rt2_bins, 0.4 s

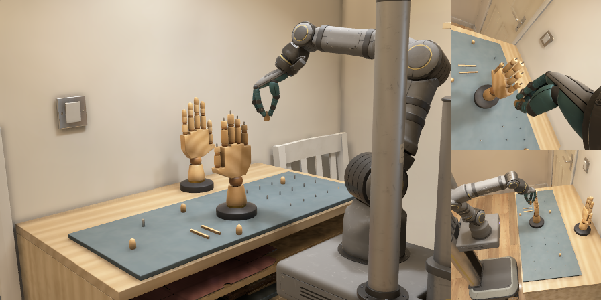R 416 -44 283, 0 0 -100, 85 53 0, 5, tips 13 28 104, 20 43 106, 5 48 106. Base. Camera -518 925 474, 73 -65 -21, -67 -75 -3

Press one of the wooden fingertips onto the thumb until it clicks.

0 146 186 161 129 127 105 255 128 128 128 128 128 128 128 128 128 128 128 128
